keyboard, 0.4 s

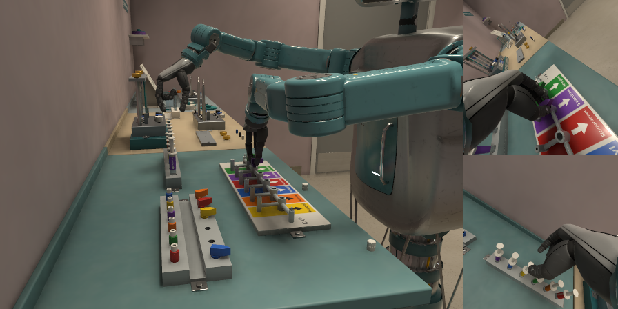R -162 142 1016, 5 97 -24, -98 0 -20, 21, tips 15 22 124, 15 72 125, 6 44 74. L 65 274 964, 0 100 0, 25 0 -97, 10, tips 15 -33 124, 24 -58 126, 6 -59 125. Base. Camera 335, 0 26 96, 100 0 0

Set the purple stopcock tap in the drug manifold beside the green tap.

L> d1 r9 w1 z14 thumb 0 10 0 index 0 -10 0 middle 0 -9 0
